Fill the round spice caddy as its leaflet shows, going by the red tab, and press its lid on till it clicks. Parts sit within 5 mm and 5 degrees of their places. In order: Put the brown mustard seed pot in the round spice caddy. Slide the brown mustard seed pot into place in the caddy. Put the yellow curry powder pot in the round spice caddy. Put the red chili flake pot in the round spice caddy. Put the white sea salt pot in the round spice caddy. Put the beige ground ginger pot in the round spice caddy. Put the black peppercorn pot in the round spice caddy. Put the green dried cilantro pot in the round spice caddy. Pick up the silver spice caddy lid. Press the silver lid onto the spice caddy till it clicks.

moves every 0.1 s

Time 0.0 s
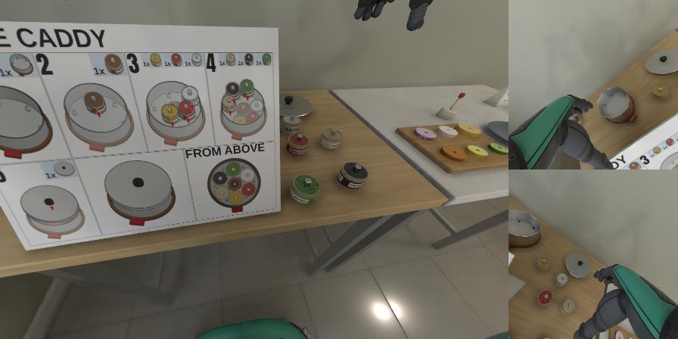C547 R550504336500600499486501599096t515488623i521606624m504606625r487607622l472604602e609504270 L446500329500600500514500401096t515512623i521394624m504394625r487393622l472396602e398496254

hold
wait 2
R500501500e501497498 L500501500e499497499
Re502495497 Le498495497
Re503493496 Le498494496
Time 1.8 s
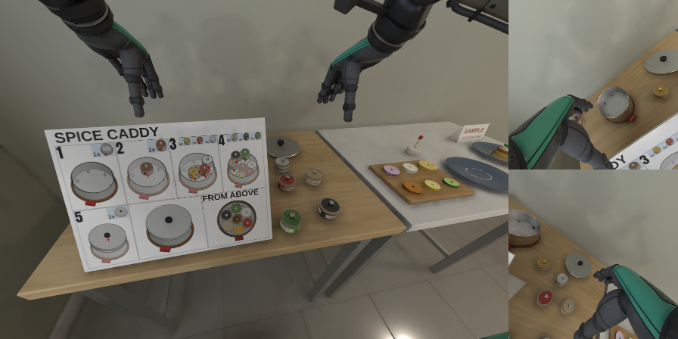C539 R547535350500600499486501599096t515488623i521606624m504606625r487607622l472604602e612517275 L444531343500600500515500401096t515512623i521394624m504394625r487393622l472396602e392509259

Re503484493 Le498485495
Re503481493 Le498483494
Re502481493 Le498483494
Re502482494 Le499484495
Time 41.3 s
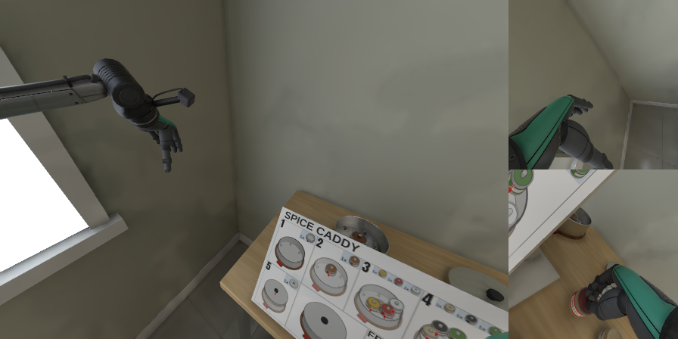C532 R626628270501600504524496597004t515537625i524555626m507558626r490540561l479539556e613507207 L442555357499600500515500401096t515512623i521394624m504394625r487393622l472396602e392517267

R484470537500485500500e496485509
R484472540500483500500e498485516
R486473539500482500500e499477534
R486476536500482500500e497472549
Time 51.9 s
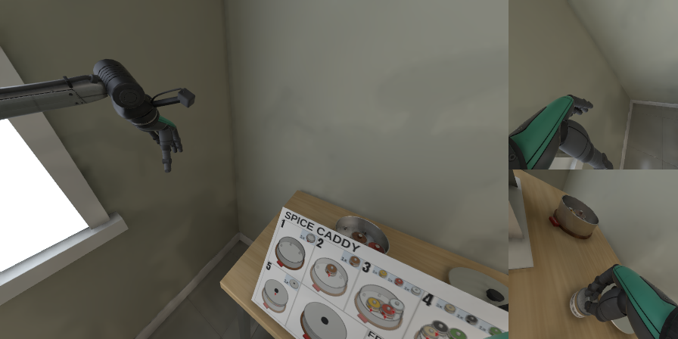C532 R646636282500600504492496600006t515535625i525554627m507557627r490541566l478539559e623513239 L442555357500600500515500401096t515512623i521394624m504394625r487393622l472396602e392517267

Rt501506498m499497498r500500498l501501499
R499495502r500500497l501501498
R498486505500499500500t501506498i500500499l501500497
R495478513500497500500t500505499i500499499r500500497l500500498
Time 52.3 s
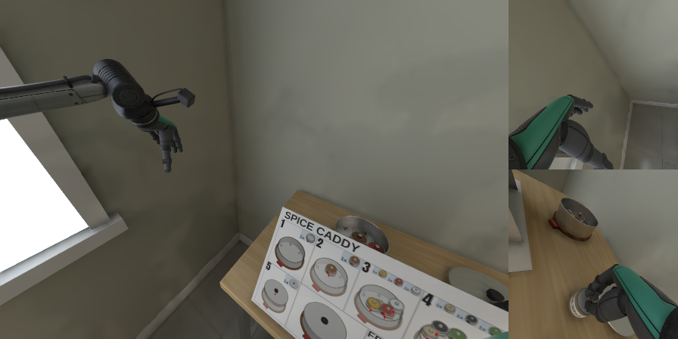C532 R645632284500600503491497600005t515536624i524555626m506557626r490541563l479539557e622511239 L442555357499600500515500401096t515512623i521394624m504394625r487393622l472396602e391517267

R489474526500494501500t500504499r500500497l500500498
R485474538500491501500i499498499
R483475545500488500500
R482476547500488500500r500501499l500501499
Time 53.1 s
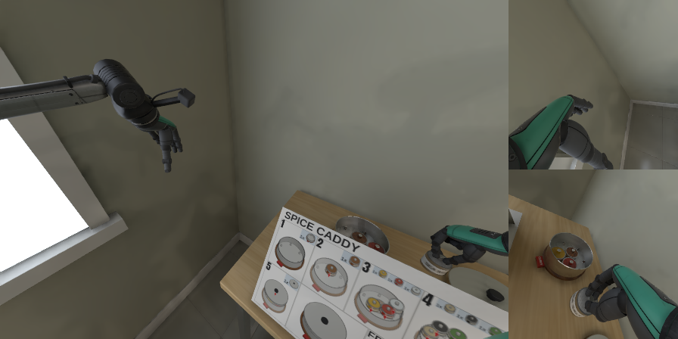C532 R631612321499600503472497596005t515536625i524555625m506557626r490541560l479540555e615500252 L442555357499600500515500401096t515512623i521394624m504394625r487393622l472396602e392517267

R479481548500508500500e487491522
R475489547501512500500e490496520
R470500545501514500500
R470507540501514500500
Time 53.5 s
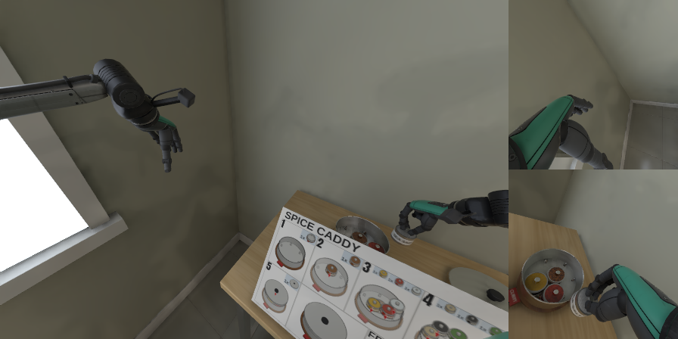C532 R620609340499600503488497599005t515536625i524555625m506557626r490541560l479540554e610498261 L442555357500600500515500401096t515512623i521394624m504394625r487393622l472396602e392517267

R473510534501513500500
R478509527501510500500
R485508519501506500500
R491505512501503500500
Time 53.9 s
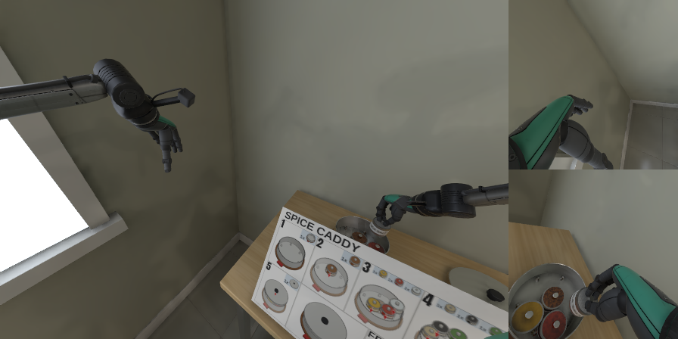C532 R612613351500600504500496600005t515536625i524555625m506557626r490541560l479540554e612505267 L442555357500600500515500401096t515512623i521394624m504394625r487393622l472396602e392517267

R496503505
hold
R500499500
R500499500
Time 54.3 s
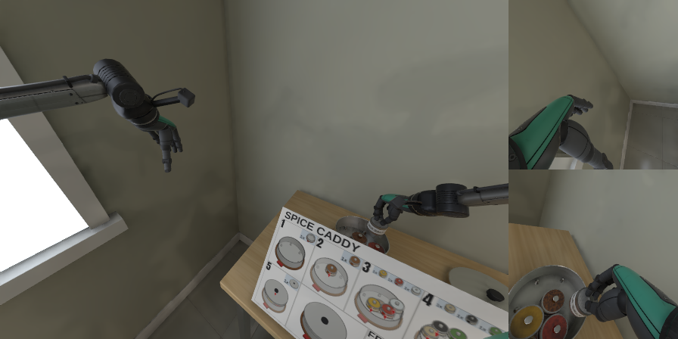C532 R611614352500600504501496600005t515536625i524555625m506557626r490541560l479540554e613506267 L442555357500600500515500401096t515512623i521394624m504394625r487393622l472396602e392517267

hold
hold
hold
R499503499
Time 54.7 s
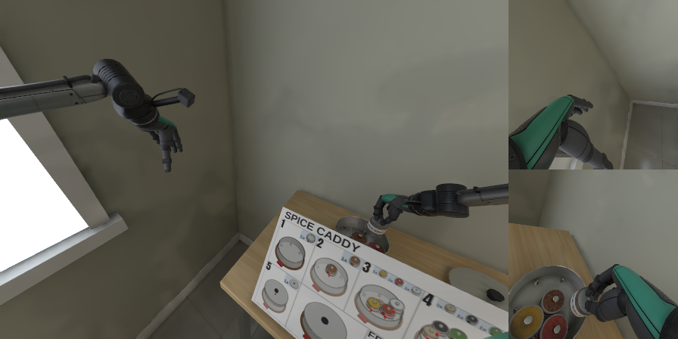C532 R611614352500600504501496600005t515536625i524555625m506557626r490541560l479540554e613507267 L442555357500600500515500401096t515512623i521394624m504394625r487393622l472396602e392517267

R498506499499500499500
R499508499
R501509500499500499500
R502510500
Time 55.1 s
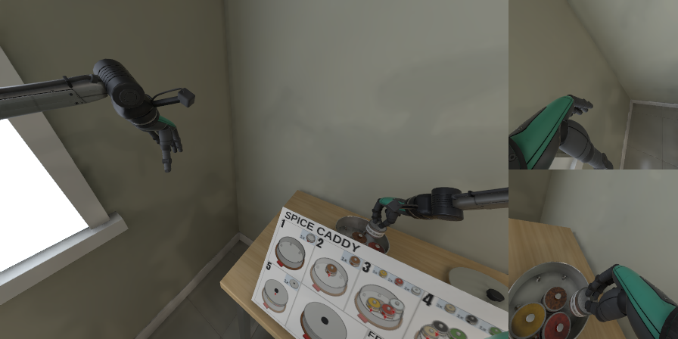C532 R611618351501600503501497600005t515536625i524555625m506557626r490541560l479540554e614509267 L442555357500600500515500401096t515512623i521394624m504394625r487393622l472396602e392517267

R502509501
R501510500
R500513499
R500514499
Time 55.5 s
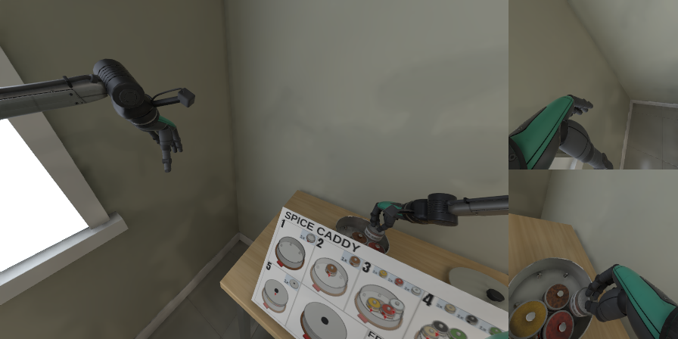C532 R611623351501600502501498600005t515536625i524555625m506557626r490541560l479540554e617514267 L442555357500600500515500401096t515512623i521394624m504394625r487393622l472396602e392517267

R500515498
R500515498
R500515499
R500512500t499505498i500499500m500496498r499500499
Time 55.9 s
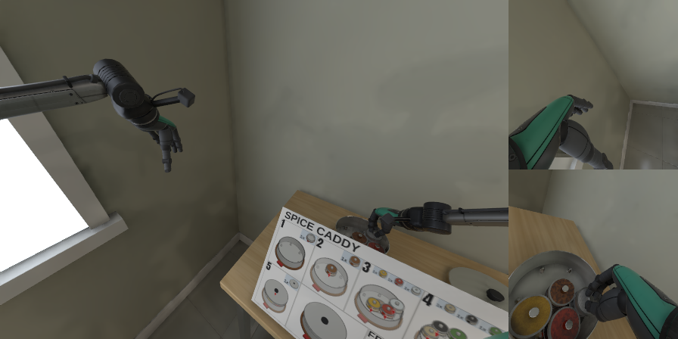C532 R611630351501600502501498600005t515536625i524555625m506557626r490541560l479540554e619522266 L442555357500600500515500401096t515512623i521394624m504394625r487393622l472396602e392517267

R500509500
R500505500
hold
hold
hold
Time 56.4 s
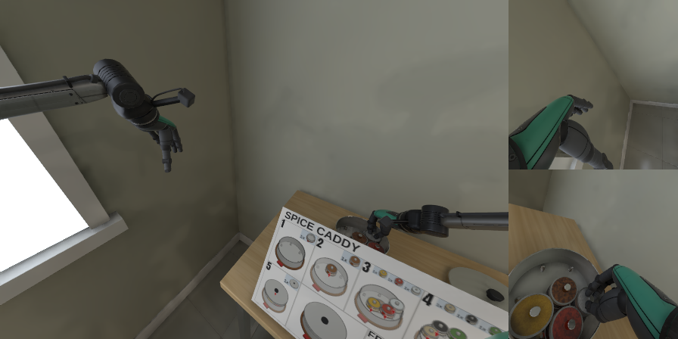C532 R611631351501600503501497600005t514536624i524555625m506557625r490541560l478541554e620525266 L442555357500600500515500401096t515512623i521394624m504394625r487393622l472396602e392517267

Rt500504499m500497499
Rt500501500m500499500
Rt500499500i500501500m500501500
Rt500499500i500502500m500501500
Rt500498500i500503500m500502500
Rt500497500i500503500m500503500
hold
Rt500497500
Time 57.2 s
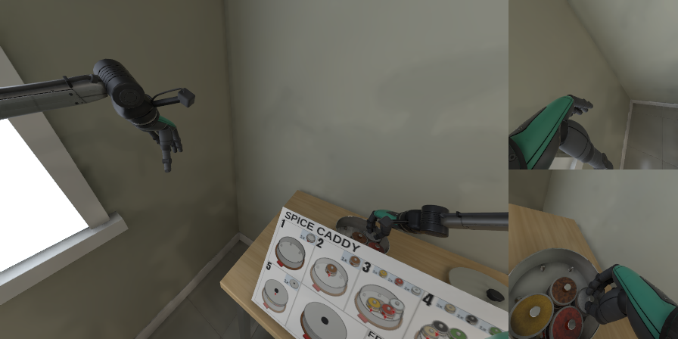C532 R611631351501600503501497600011t514534624i524559625m506560626r490541560l478541554e620525266 L442555357500600500515500401096t515512623i521394624m504394625r487393622l472396602e392517267

R500498500t500497500
R500489500
R501478498t500499500i500502500r500500501l500500501
R508474486501498500500t500501500r500500502l500499502
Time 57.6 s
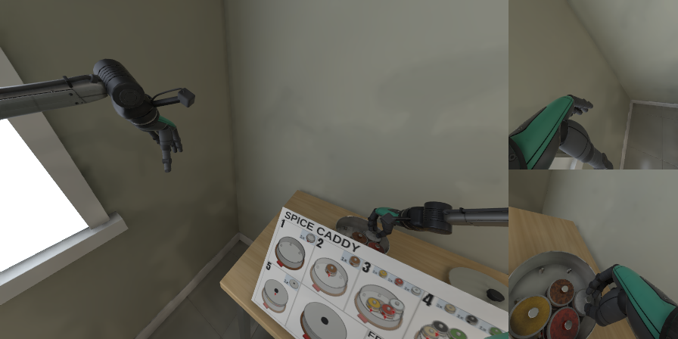C532 R611627351501600503501497600014t514531624i524560625m506561626r490541560l478541555e619520265 L442555357500600500515500401096t515512623i521394624m504394625r487393622l472396602e392517267

R517476472500496500500t501502500i500501500r500501503l501498503
R523480461500494500500r500500503l501499503
R527483456500492500500
R527486455500491500500r500500502l500500502
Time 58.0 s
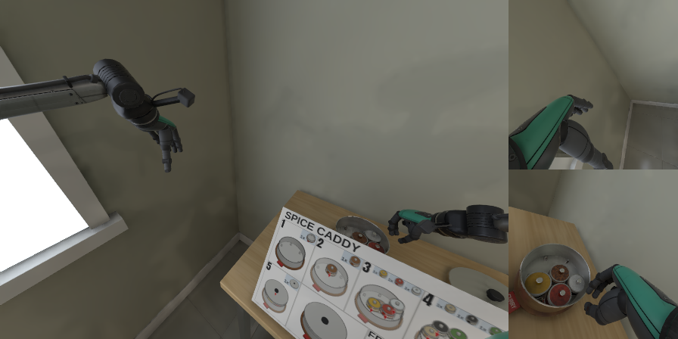C532 R620618337501600504493496600013t515533624i524561625m506561626r490541564l479539558e619509255 L442555357500600500515500401096t515512623i521394624m504394625r487393622l472396602e392517267

R527487455499491500500r500500502
R526489454499491500500
R525491454499492501500r500499501
R523497452499493501500
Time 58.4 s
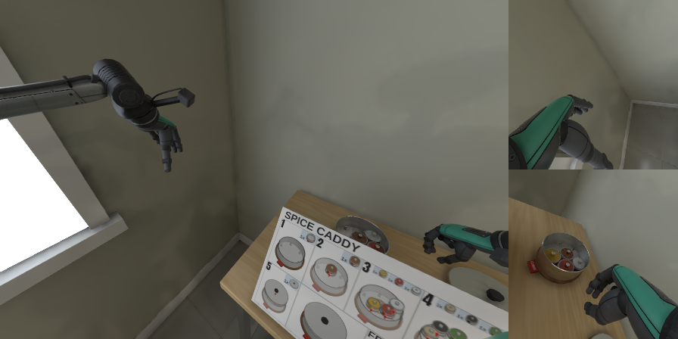C532 R631613318500600505481496598013t515533624i524561625m506561626r490541566l478539559e616500246 L442555357500600500515500401096t515512623i521394624m504394625r487393622l472396602e392517267

R520503450499495500500
R517509449499496500500
R515513450
R514514450
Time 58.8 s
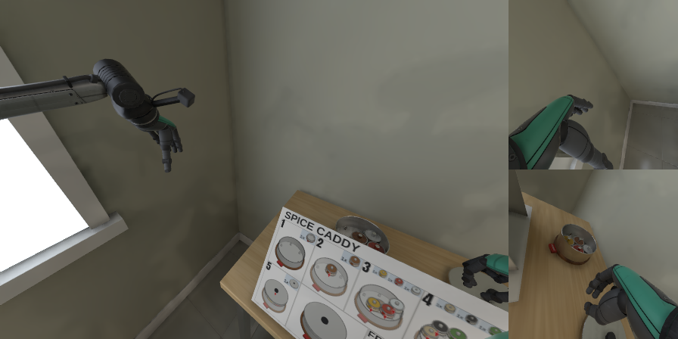C532 R639616296500600504475496597013t515533624i524561625m506561626r490541566l478539559e616500238 L442555357500600500515500401096t515512623i521394624m504394625r487393622l472396602e392517267

R513514450500501500500
R513514451500502500500
R513515451499503501500
R513515451499504501500
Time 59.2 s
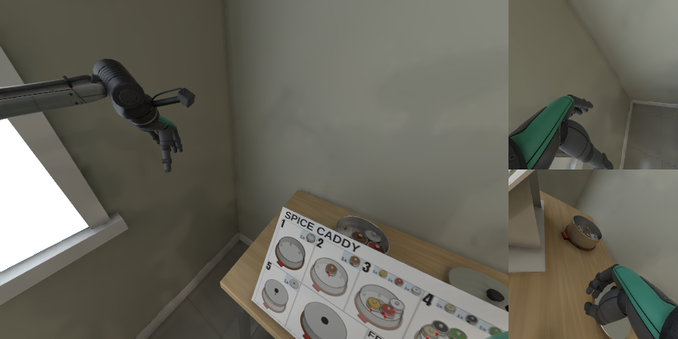C532 R644622275500600504478496597013t515533624i524561625m506561626r490541566l478539559e618503231 L442555357500600500515500401096t515512623i521394624m504394625r487393622l472396602e392517267

R513514453500504500500
R512513458500503500500
R510511464
R507510474499501500500
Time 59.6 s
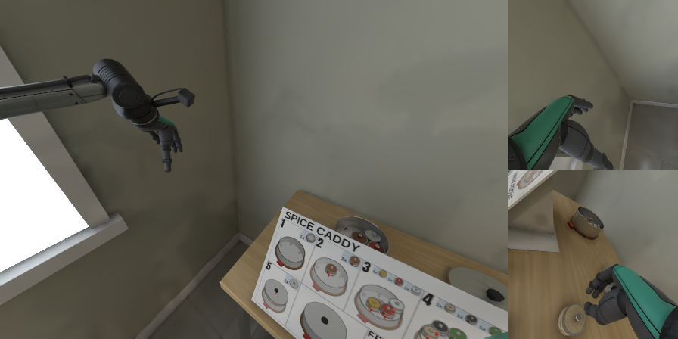C532 R649627257499600505482495598013t515533624i524561625m506561626r490541566l478539559e620507228 L442555357500600500515500401096t515512623i521394624m504394625r487393622l472396602e392517267

R505508482
R502505490
R501502496500500500500
R500500499
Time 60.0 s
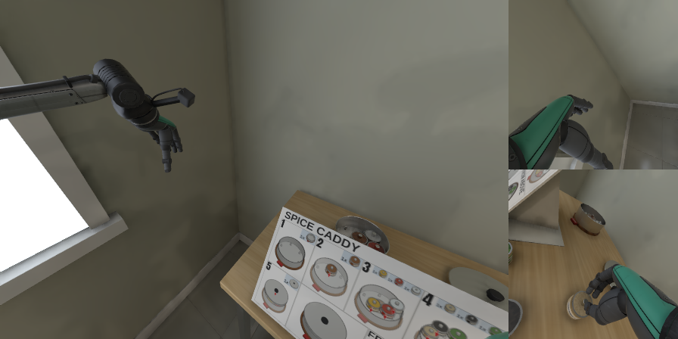C532 R651630252499600504483496598013t515533624i524561625m506561626r490541566l478539559e621510227 L442555357500600500515500401096t515512623i521394624m504394625r487393622l472396602e392517267

hold
hold
R501505500t500498500i500502500m500502499
R501510500
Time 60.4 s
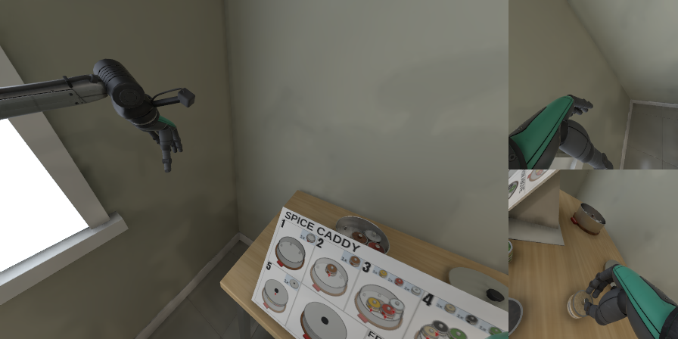C532 R651631252499600504483496598015t515532624i524562625m506562625r490541566l478539559e621510227 L442555357500600500515500401096t515512623i521394624m504394625r487393622l472396602e392517267

R501512500m500501500
R500511500
R500508500
R500505500
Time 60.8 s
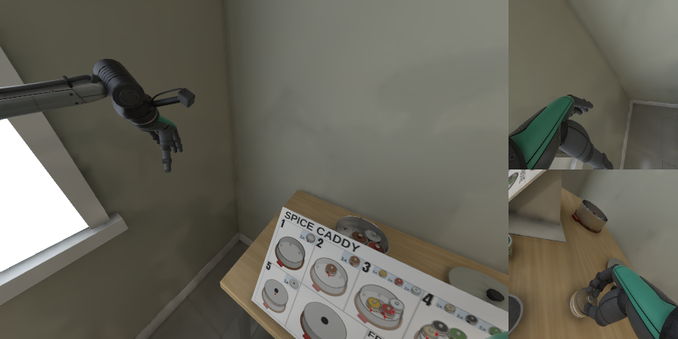C532 R651636252499600504483496598017t515531624i524563625m506562625r490541566l478539559e623514228 L442555357500600500515500401096t515512623i521394624m504394625r487393622l472396602e392517267

hold
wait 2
Rt500504500i500495500m500495500
hold
Rt500504500i500495500m500495500
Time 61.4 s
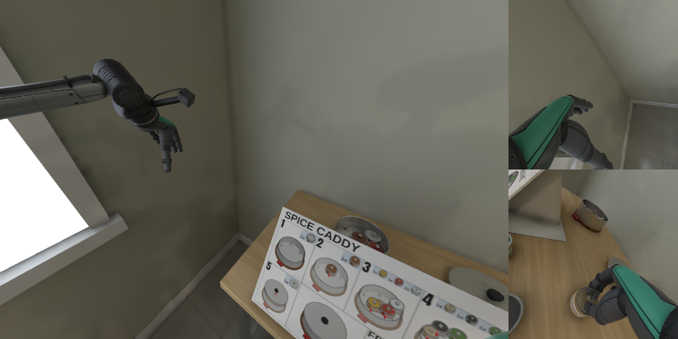C532 R651636252500600504483496598010t515534624i524559625m506559625r490541566l478539559e623515228 L442555357500600500515500401096t515512623i521394624m504394625r487393622l472396602e392517267

Rt500503500i500495500m500495500
Rt500503500i500495500m500499500
Rt500499500
Rt500504499i499498499m500497499r500500499
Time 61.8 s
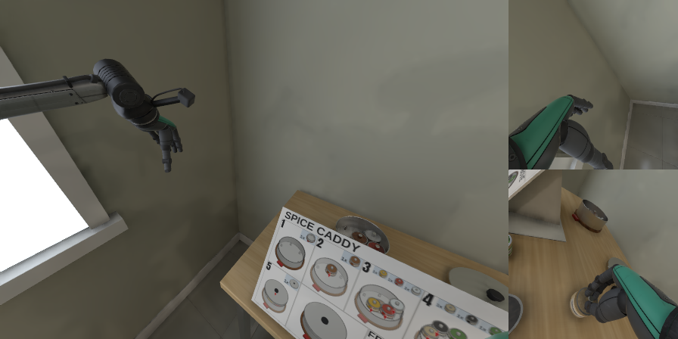C532 R651636252500600504483496598007t515535625i524555626m506557626r490541566l478539559e623515228 L442555357500600500515500401096t515512623i521394624m504394625r487393622l472396602e392517267

Rr500500497l501501498
R499495502t501506499m500496499
R497486505i499498499r500500497l501500497
R492479514500498500500l500500498
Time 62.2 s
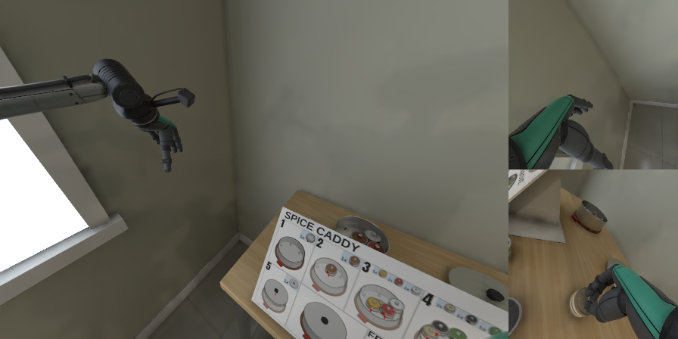C532 R650633253500600504483496598005t515535625i524556626m506556626r490541563l479540557e622512227 L442555357499600500515500401096t515512623i521394624m504394625r487393622l472396602e392517267

R485476526499495500500r500501498
R479476537500493500500
R475476544500491500500
R474478546500490501500i500497499r500500499l500501499
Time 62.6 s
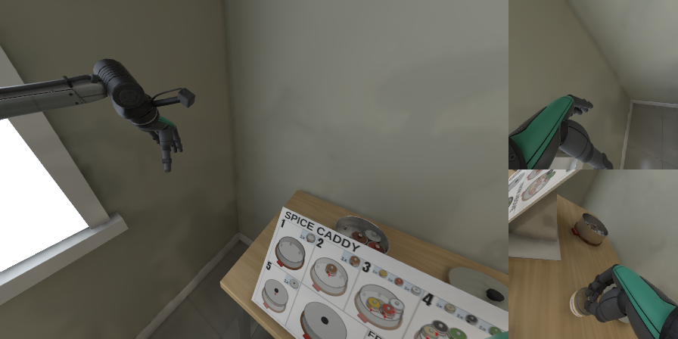C532 R643623267500600504473496596005t516535625i523556626m506556626r490541561l479540556e618503230 L442555357500600500515500401096t515512623i521394624m504394625r487393622l472396602e392517267

R474479547500489501500t500506498
R474479547500490500500r500500499
R474479546501491500500t499505498m500497498l501500499
R473479546501492501500
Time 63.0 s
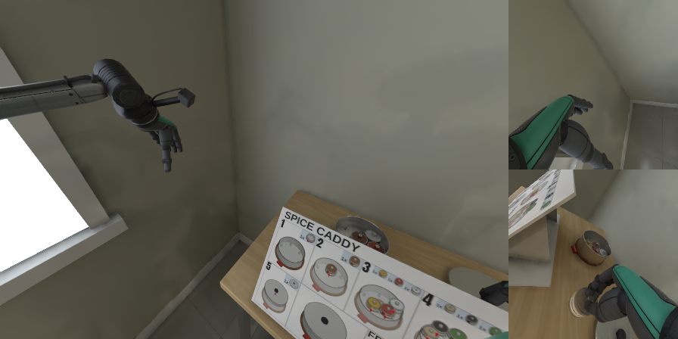C532 R631615287499600503460497591005t515536624i524555625m506556626r490541560l478541555e614496236 L442555357499600500515500401096t515512623i521394624m504394625r487393622l472396602e392517267

R473479546500492501500
R472481547500494500500
R470486546501496500500
R467491545501497500500
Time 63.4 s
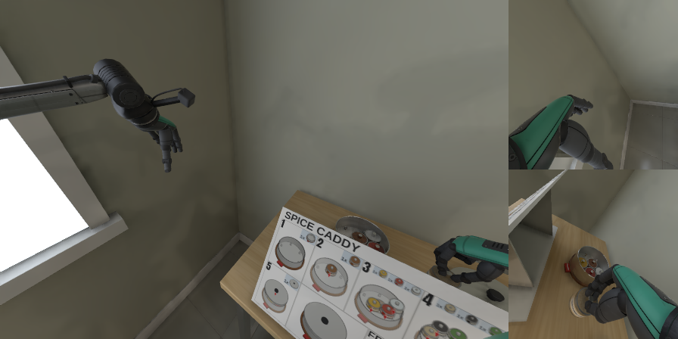C532 R619608307498600503451497587005t515535624i524555625m507556626r490541560l479540554e611493244 L442555357499600500515500401096t515512623i521394624m504394625r487393622l472396602e392517267

R465498544
R464502544
R463503543501502500500
R463503543
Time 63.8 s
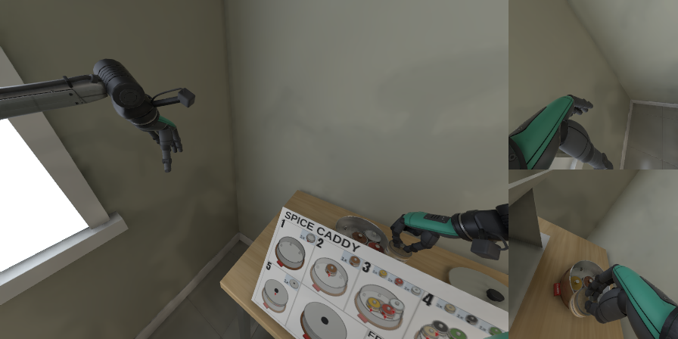C532 R604608326498600502450497587005t515535624i524555625m507556626r490541560l479540554e610495254 L442555357499600500515500401096t515512623i521394624m504394625r487393622l472396602e392517267

R463504542501503500500
R466505540
R470506535501502500500
R477508528
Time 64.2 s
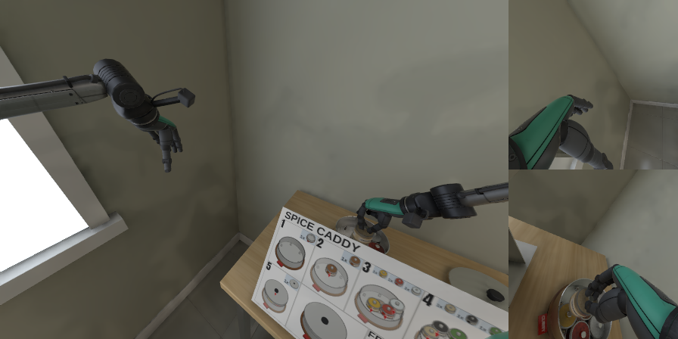C532 R589611342498600502453497588005t515535624i524555625m507556626r490541560l479540554e608499267 L442555357499600500515500401096t515512623i521394624m504394625r487393622l472396602e392517267

R485510519
R493508510
R498504504
hold
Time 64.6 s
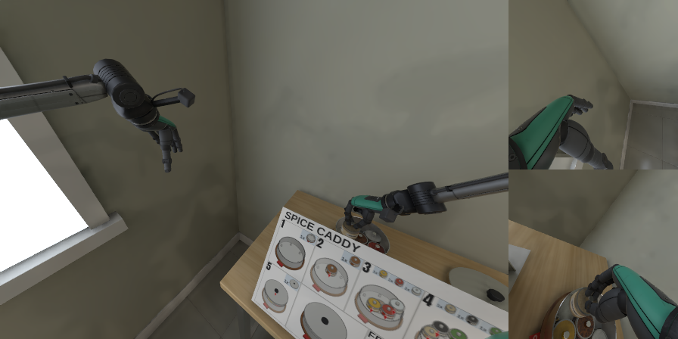C532 R584614348498600503453497588005t515535624i524555625m507556626r490541560l479540554e608503272 L442555357500600500515500401096t515512623i521394624m504394625r487393622l472396602e392517267

R500500500
hold
hold
Rt501506499
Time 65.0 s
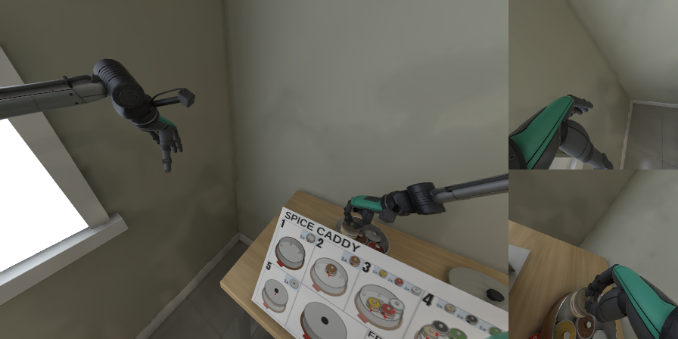C532 R584614348498600503453496588005t515535624i524555625m507556626r490541560l479540554e608504272 L442555357500600500515500401096t515512623i521394624m504394625r487393622l472396602e392517267

hold
hold
hold
R501502499
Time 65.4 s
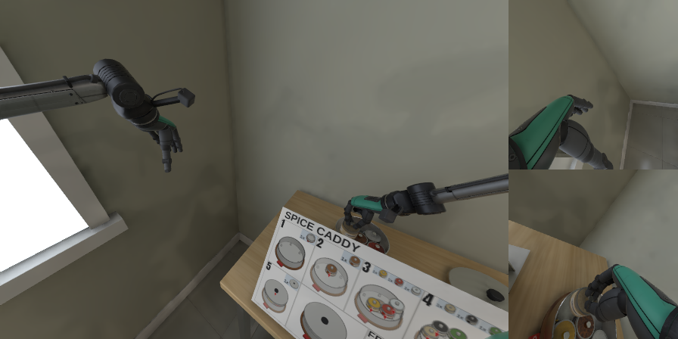C532 R584614348498600503453496588005t515536625i524555625m507556626r490541560l479540554e608504272 L442555357500600500515500401096t515512623i521394624m504394625r487393622l472396602e392517267

R501505500
R500508500
R499509500
R498509499
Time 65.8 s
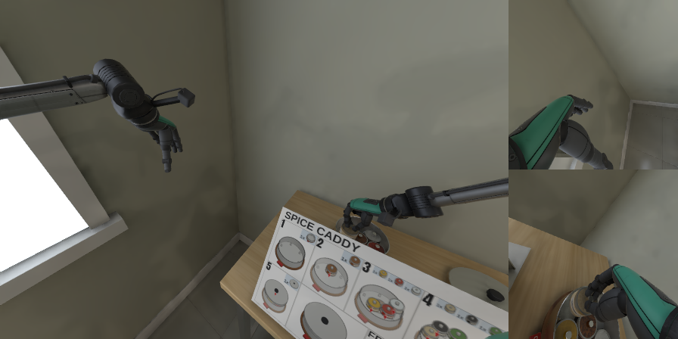C532 R585617348499600503453497588005t515536625i524555625m507556626r490541560l479540554e610506273 L442555357500600500515500401096t515512623i521394624m504394625r487393622l472396602e392517267

R498509500
R498511500
R499513500
R500514498
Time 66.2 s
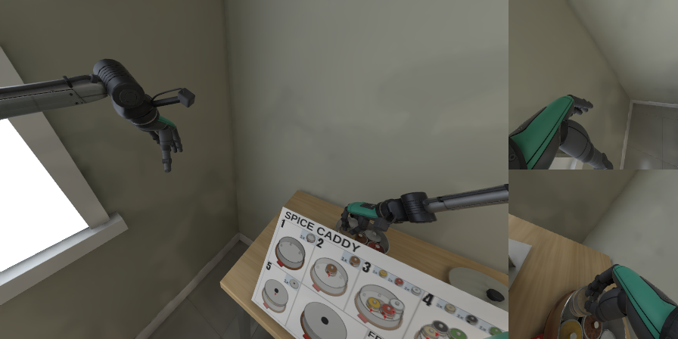C532 R584622348499600503453497588005t515536625i524555625m507556626r490541560l479540554e612511274 L442555357500600500515500401096t515512623i521394624m504394625r487393622l472396602e392517267

R501515497
R501515498
R501514499
R500512500
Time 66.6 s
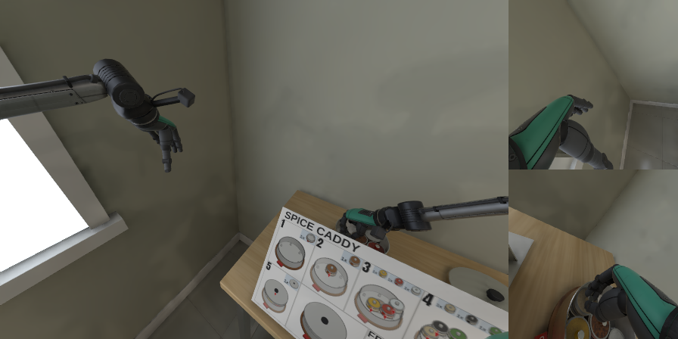C532 R584629347499600503453497588005t515536625i524555625m507556626r490541560l479540554e614517274 L442555357500600500515500401096t515512623i521394624m504394625r487393622l472396602e392517267

R500509500
R500505500
hold
hold
